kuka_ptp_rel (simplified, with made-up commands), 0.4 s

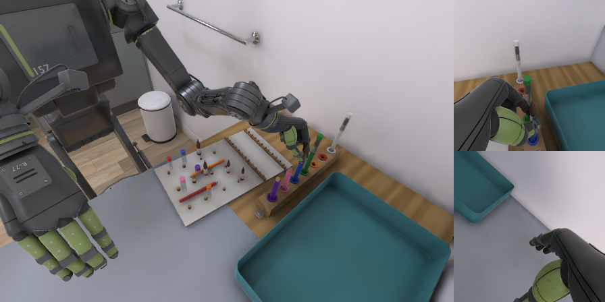R joints 73 34 -57 109 -132 99 -122, 523 -132 245, 0 0 -100, 100 0 0, 96, tips 15 -12 123, 21 106 124, 4 106 125, -13 107 122, -28 104 102. L joints 40 10 -13 85 -25 -95 100, 634 319 146, 57 0 -82, 0 -100 0, 0, tips 17 -39 124, 17 -58 125, 7 -45 63, -10 -43 56, -22 -42 51. Torso joints 426. Base. Camera 769 -98 570, -48 49 -73, 70 71 2

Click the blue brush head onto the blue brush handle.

R: PTP_REL {A1 -0.06, A2 -0.08, A3 -0.08, A4 -0.30, A5 -0.08, A6 -0.20, A7 -0.14}
L: PTP_REL {A1 -0.26, A2 1.14, A3 -1.75, A4 -0.94, A5 1.52, A6 0.50, A7 2.03}
L: SET_middle({middle_x 0.0, middle_y 0.0, middle_z -1.2})
